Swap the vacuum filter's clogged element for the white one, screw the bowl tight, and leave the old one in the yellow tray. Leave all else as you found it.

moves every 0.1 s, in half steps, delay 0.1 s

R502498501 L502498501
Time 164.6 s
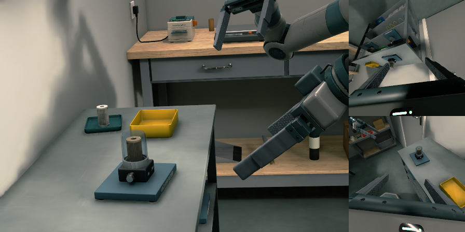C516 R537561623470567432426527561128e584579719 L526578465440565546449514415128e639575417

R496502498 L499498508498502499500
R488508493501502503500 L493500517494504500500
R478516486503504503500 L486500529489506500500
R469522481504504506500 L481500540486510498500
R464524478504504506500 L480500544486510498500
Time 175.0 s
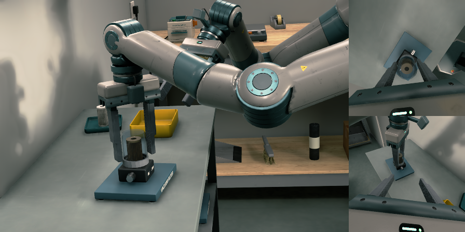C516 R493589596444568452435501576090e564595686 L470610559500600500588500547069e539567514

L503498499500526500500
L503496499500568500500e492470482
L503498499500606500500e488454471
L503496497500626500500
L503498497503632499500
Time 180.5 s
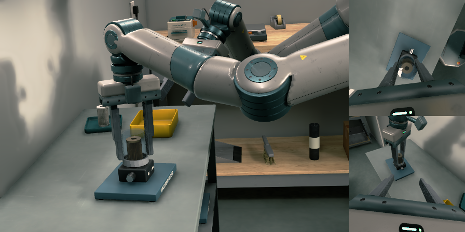C516 R493589595444568452435500576090e564595686 L470610559500600500593500537057e538563509

hold
hold
hold
L502498501500500500512
hold
hold
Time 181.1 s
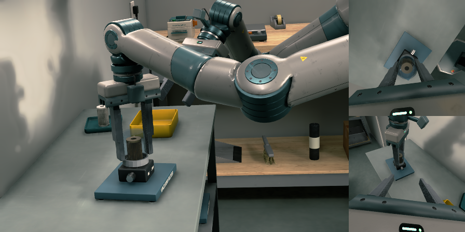C516 R493589595444568452435501576090e564595686 L470610559500600500588500547067e538563510

hold
L505498498500524500500
L503498497500568500500
L503498497500606500500
L501498498500626500500
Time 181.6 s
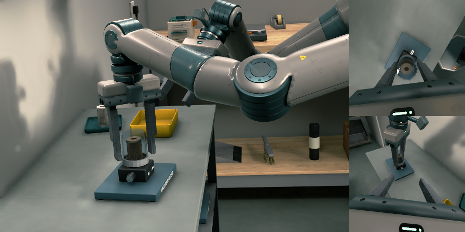C516 R493589596444568452435501576090e564595686 L471610559500600500594500533069e538562509

L503496497500630500500e494482498
L503496499500632500500
L503498497500632500500
L503498499500632500500
L503498499502632501500
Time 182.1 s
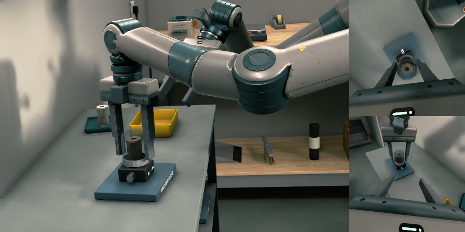C516 R493589596444568452435501576090e564595686 L470610559500600500579500438069e537558507

L503498499503632499500
L502498496500630500500
L501496498500630500500
L503498499500632500500e499490502
L503498499500632500500
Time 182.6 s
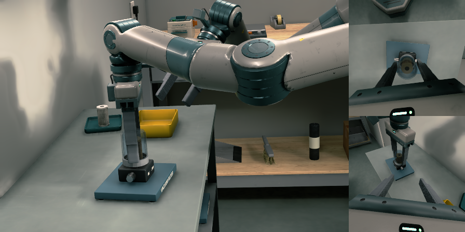C516 R493589595444568452435501576090e564595686 L470610559500600500488500401069e536554505

L503498499502632501500
L503496497500630500500
L503496497500630500500
L504498500501632498500
L502498501501632498500
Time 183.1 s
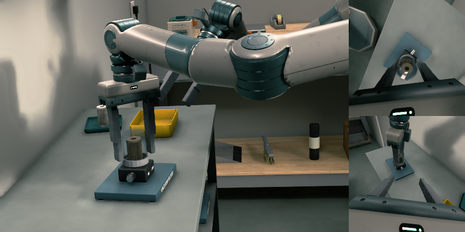C516 R493589595444568452435501576090e564596686 L470610559500600499409500458069e536551504

L503498499500632500500
L503498499500632500500
L503498497500632500500
L503496499500606500500e500500506
L503496499500562500500
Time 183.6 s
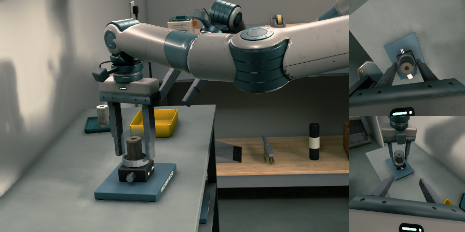C516 R493589595444568452435501576090e564596686 L470610559500600499417500556069e535548503

L503498499
L503498499500506500500
L503498499500502500460
L503498499500500500460
L503498499502500501460
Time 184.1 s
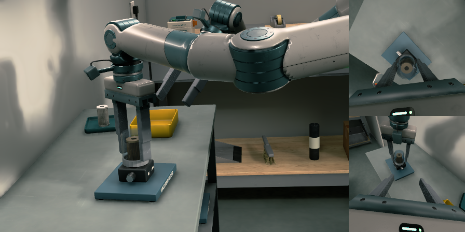C516 R493589595444568452435501576090e564596686 L470610559500600499436500577056e535548503

L503498499500500500490
L503498499500474500490
L503498499500432500490
L503498499500394500500
L503498499500374500500
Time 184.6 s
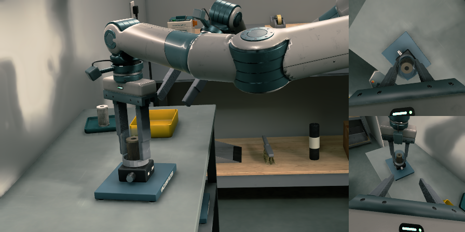C516 R493589595444568452435501576090e564596686 L470610559500600500425500566056e535549503

L503498499500368500500
L503498499500368500500
L503498499500368500500
L503498499500368500500
L503498497500368500500e502518512
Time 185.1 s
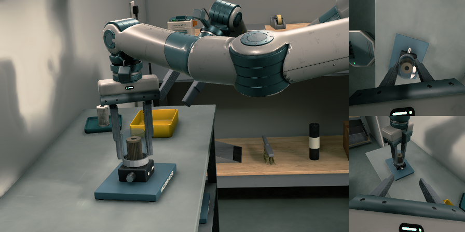C516 R493589595444568452435501576090e564596686 L470610559500600500404500473056e535550504

L503498497500370500500
L505498498500370500500
L504498500500368500500
L504498500500368500500
L504498500500368500500
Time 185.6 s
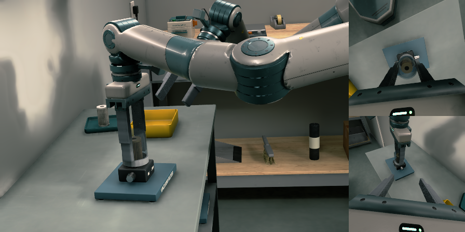C516 R493589596444568452435501576090e564596686 L470610559500600500473500404056e536554505

L504498500500368500500
L504498500500368500500e502520516
L504498500500368500500
L504498500500368500500
L504498500500368500500
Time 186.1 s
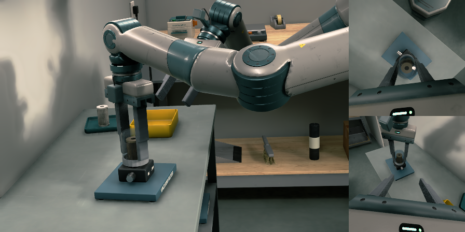C516 R493589595444568452435501576090e564595686 L470610559500600500568500427056e537557506

L504498500500370500500
L504498502500370500500
L504498502500368500500
L504498502500392500500e503518523
L504498502500436500500
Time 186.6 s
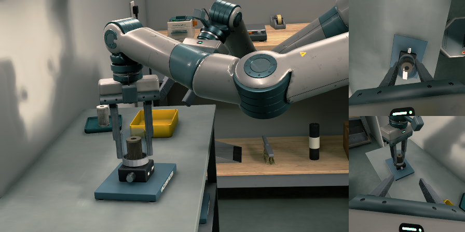C516 R493589595444568452435501576090e564595686 L470610558500600500598500520056e537561508

hold
hold
hold
L502498501500500500513
hold
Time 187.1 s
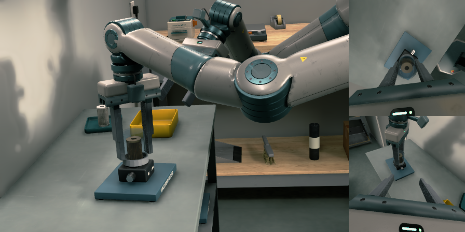C516 R493589595444568452435501576090e564595686 L470610558500600500588500547056e538563510

hold
L503498499500502500500
L503498497500510500500
L503498497500546500500
L503498499500588500500
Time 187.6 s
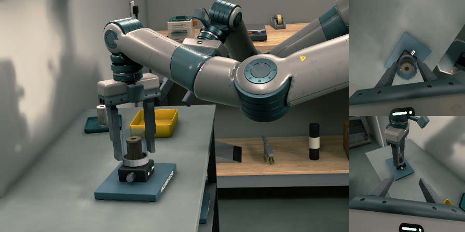C516 R493589596444568452435501576090e564595686 L470610559500600500589500546069e538563510

L503498499500618500500
L503498499500630500500
L503498497500632500500
L503498497500632500500
L503496497500630500500
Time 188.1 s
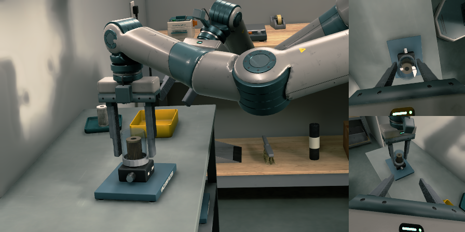C516 R493589596444568452435501576090e564595686 L470610559500600500594500465069e537559508

L503496499502630501500
L503498499503632499500e497488501
L501498498500632500500
L501498498500632500500
L503498499500632500500
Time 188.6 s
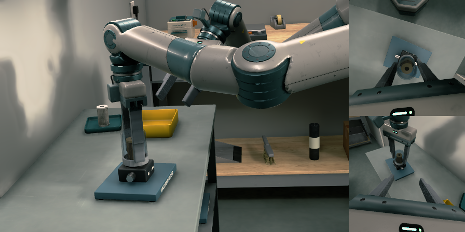C516 R493589595444568452435501576090e564595686 L471610559500600500519500402069e536555506

L503498497500632500500
L503498499500630500500
L503496499502630501500
L503496499501632498500
L503498499501632498500
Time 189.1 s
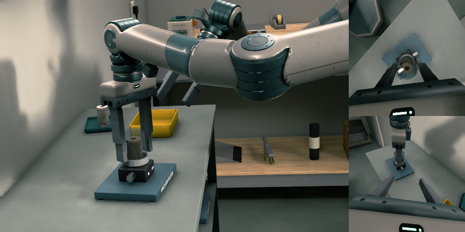C516 R493589595444568452435501576090e564595686 L470610559500600499426499433069e536551504

L503498499500632500500e498494506
L503498499502630501500
L503498499500632500500
L503496499500632500500
L503498499500624500500
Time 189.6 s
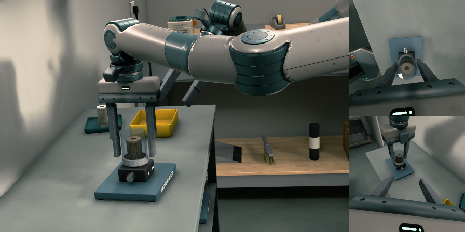C516 R493589596444568452435501576090e564596686 L470610559500600500404500528069e535549503

L503498499500586500500
hold
L503498499500512500500
L503496499500502500460
L503496499500500500460
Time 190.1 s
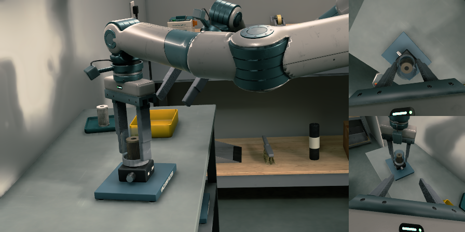C516 R493589595444568452435501576090e564595686 L470610559500600500436500577069e535547503

L503498497500500500460
L503498499500500500490
L503498499500492500490
L503498499500454500490
L503496499500410500500
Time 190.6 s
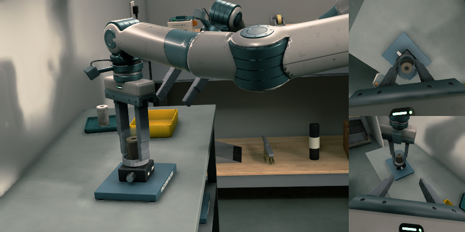C516 R493589595444568452435501576090e564595686 L470610559500600499435500576057e535547503

L503496499500380500500
L503496499500370500500e502514512
L503496499500370500500
L503496499500368500500
L503496499500368500500
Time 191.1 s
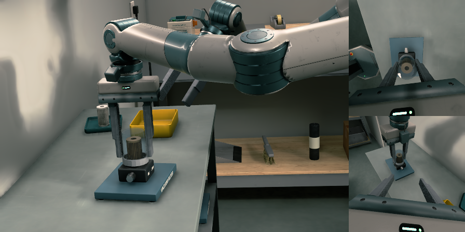C516 R493589595444568452435501576090e564595686 L470610559500600499400500503057e535550504

L503496499500368500500
L503498499500368500500
L503498499500368500500e504520512
L504498500500368500500
L504498500500370500500
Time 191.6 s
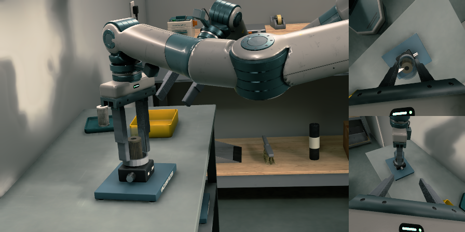C516 R493589595444568452435501576090e564595686 L470610559501600500446500416057e536552505

L504498500500370500500
L504498500500368500500
L504496500500368500500
L504496500500368500500
L504494500500368500500
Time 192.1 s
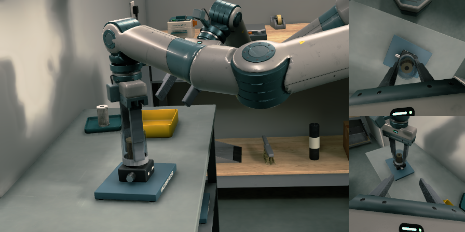C516 R493589595444568452435501576090e564595686 L470610559500600500543500410057e536556506

L504494500500368500500e500518520
L504494500500368500500
L504492500500370500500
L504492502500370500500
L504492502500376500500
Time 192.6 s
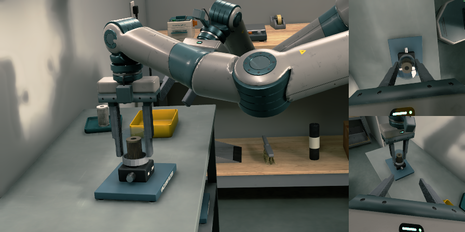C516 R493589595444568452435501576090e564595686 L470610559500600501599500490057e537560507

L504492502500414500500
L503494499500456500500
hold
hold
hold
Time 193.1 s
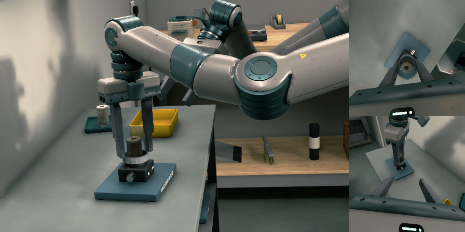C516 R493589596444568452435501576090e564595686 L470609559500600500588500547057e537562509

L503488499
L503476499
L503454499
L503436499
L503422499
